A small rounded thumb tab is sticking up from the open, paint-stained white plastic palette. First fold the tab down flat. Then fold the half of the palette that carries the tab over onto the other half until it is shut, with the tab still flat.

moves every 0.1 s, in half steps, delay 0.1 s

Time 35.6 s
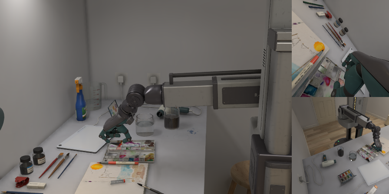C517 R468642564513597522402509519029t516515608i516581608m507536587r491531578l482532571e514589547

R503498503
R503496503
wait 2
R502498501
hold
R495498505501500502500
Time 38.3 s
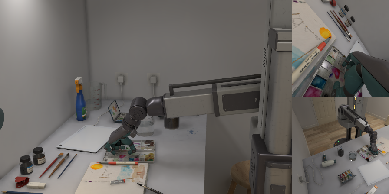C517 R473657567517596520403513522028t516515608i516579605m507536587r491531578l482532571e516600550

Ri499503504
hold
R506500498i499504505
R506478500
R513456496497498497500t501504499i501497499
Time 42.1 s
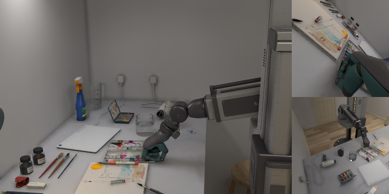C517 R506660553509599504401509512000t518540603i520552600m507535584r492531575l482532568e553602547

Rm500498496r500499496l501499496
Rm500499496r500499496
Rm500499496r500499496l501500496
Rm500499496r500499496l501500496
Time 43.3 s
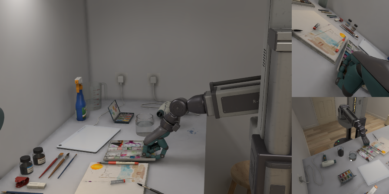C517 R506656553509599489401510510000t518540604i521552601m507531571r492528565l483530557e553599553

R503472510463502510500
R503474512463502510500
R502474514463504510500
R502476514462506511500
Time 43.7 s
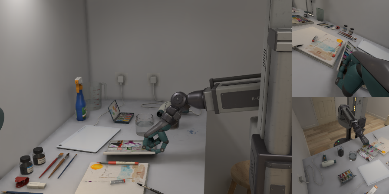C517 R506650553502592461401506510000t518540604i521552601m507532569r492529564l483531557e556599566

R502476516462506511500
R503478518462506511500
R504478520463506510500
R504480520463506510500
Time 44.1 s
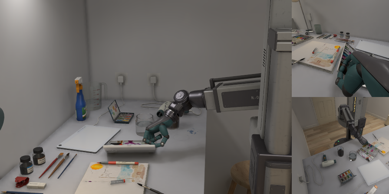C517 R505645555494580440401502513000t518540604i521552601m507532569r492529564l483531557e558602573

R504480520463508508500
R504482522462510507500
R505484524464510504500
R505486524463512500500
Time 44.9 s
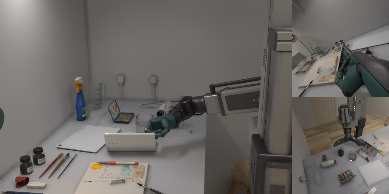C517 R505637563478536409404509527000t517540604i521552601m507532569r492529564l483531557e563613589

R504492528463510494500i501491494
R504496528462506492500
R504496528462502492500
R504498528462500492500
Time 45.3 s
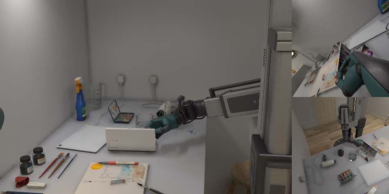C517 R506635569474512404406521528000t517540604i521552602m507532569r492529564l483531557e563619595

R504500528462500492500
R504502528462498492500
R503502524467498493500
R503502518476500496500
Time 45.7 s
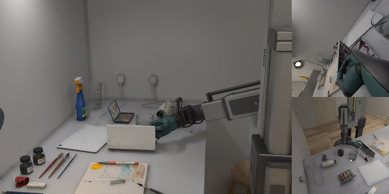C517 R506634574474490404408532521000t517540605i521552602m507532569r492529564l483531557e563624600

R503502512485500500500
R502500506
hold
hold
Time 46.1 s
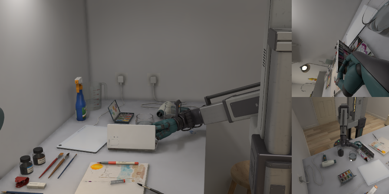C517 R506634576475479406408535517000t517540605i521552602m507532569r492529564l483531557e562628603

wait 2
Rt502509494i501493494
Rt501503498i500497498
Rt500499500i500501500r500500501
Rr500500501
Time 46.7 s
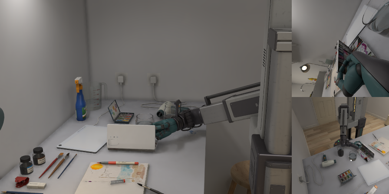C517 R506634576475479406408535517000t516539605i520552602m507532569r492529564l483531557e562628603

Rt500499500r500500499
Rt500498500i500502501r500500499
Rt500496501i500503501
Rt501494500i499508502m500501506r500500503l500500504
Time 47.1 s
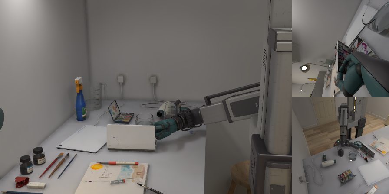C517 R506634576475479406408535517000t517538605i520554602m507532569r493529564l483530557e562628603

Rt501493500i498509502m500501511r499501506l500501508
Rt501495499i498507502m500503512l500500506
Rt500499499m500503510r499503506l500501508
Rm500502507r499502505l500501506
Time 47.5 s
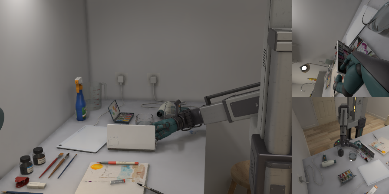C517 R506634576475479406408535517003t518531604i519563605m507534581r492530571l482531563e562628603

R502498501501502498500t500499500i500502500m500501503r500501503l500501505
R505498505506508490500t500495500i499505500m499501502r500500502
R508496506510514483500t500494501i499506500r500500502l500501502
R508494506512516476500t500495500l500501502
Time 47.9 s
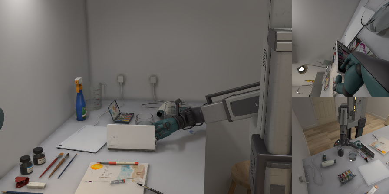C517 R506634577469484406412541523010t518527604i518568605m506536586r492531576l482531569e565625601

R508494506513518471500r500500502l500501502
R508492508515518471500
R508492508517518470500
R505492505517518470500
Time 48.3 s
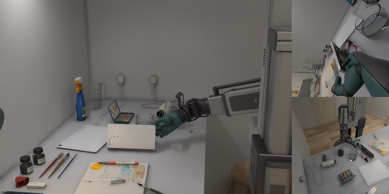C517 R507634578457499410423553536013t518525604i517570605m506536586r492531578l482532570e569616597

R504492499516518468500
R501492496516518468500
R501492496516516468500
R501492496516514468500
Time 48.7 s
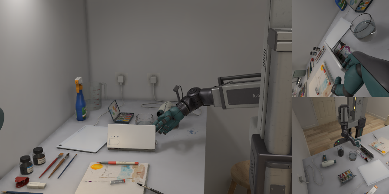C517 R507633578448521417442563552013t518525604i517570605m506536586r492531578l482532570e570604590

R498492494518514470500
R498494494518514470500
R499496496518514470500
R497496497518514470500
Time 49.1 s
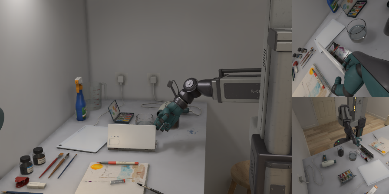C517 R507633577447543427463566565013t518525604i517570605m506536586r492531578l482532570e567594582

R497498497521514471500
R497500497524514475500
R499500496527514478500
R499500496529516479500
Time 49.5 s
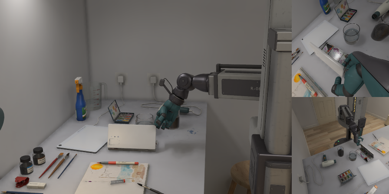C517 R506634577451564441483560578013t518525604i517570605m506536586r492531578l482532570e561586574

R497502497530516481500
R497504497531518485500
R498506499532518489500
R499506498533520491500
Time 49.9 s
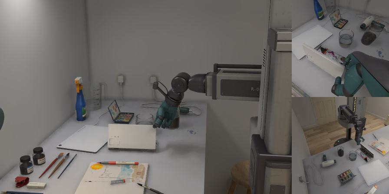C517 R505635577453582466501539592013t518525604i517570605m506536586r492531578l482532570e555584560

R498506499531520493500
R498504499529520494500
R499504502524520495500
R502508516505514505500
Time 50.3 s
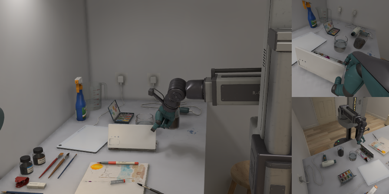C517 R504636578454588488514521597013t518525604i517570605m506536586r492531578l482532570e551586551

R509514533487506512500
R513522544477500515500
R513528544476496511500
R509532539478496504500
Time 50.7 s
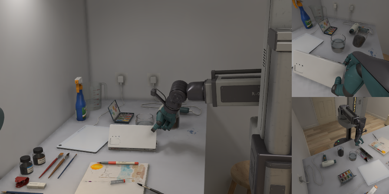C517 R505641585447582480516532593013t518525604i517570605m506536586r492531578l482532570e554590559

R508536535481496499500
R506538529486498496500
R507536525491498496500
R507530523499498496500
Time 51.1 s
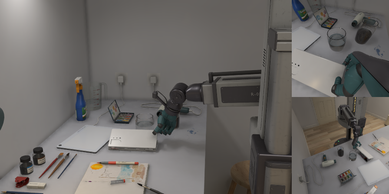C517 R506648590449581471515542590013t518525604i517570605m506536586r492531578l482532570e554593568

R507522523507498494500
R504512522514498492500
R504500520520498490500
R501484512527498486500
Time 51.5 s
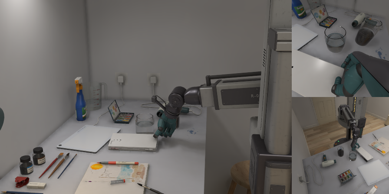C517 R507652595453584475515535592013t518525604i517570605m506536586r492531578l482532570e553597570

R496474501528496480500
R479476485520496476500
R461484474511494472500
R451498472498494470500
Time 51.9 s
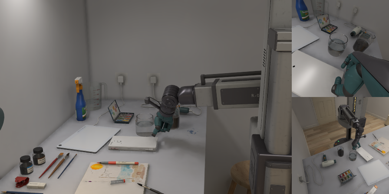C517 R504648593469595489516517597013t518525604i517570605m506536586r492531578l482532570e542594563

R453510480490494472500
R464518491491496482500
R481522499
R494524502
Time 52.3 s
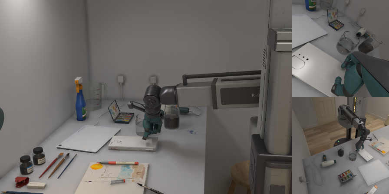C517 R496652590483597484516519597013t518525604i517570605m506536586r492531578l482532570e528595563

R501524502
R502526499i499502501
R502526499i499504503
R501522498
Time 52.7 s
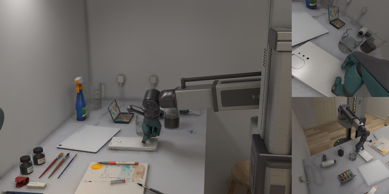C517 R496655591483597484515518597011t518525604i519565600m506536586r492531578l482532570e528598564

Ri498508507
Ri497510509
Ri497512510
R501512496t500502500i498508509
R500498494t500505500i499502506
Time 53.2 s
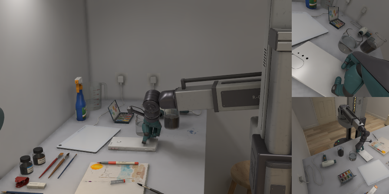C517 R496655591483597485515518597010t518525604i519564600m506536586r492531578l482532570e528598563

R500478492t500502499i499503504r500500499
R500454494t501510496i501494499m501499497r500499497l501500498
R503432497t501513495i502488495
R506424498t500506500i500495499
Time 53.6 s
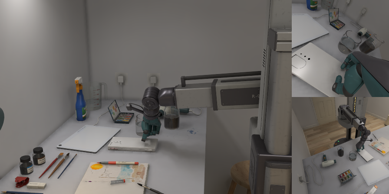C517 R496649589483597484515519597002t518532602i519562603m506536585r492531577l482532569e528591562

R507424496t498489506i497512506m500500501r499500500l500500501
R518428489t497476509i496522508m499501503r500501502
R531432479i497521507r500501502
R547444468t498487503l501500502
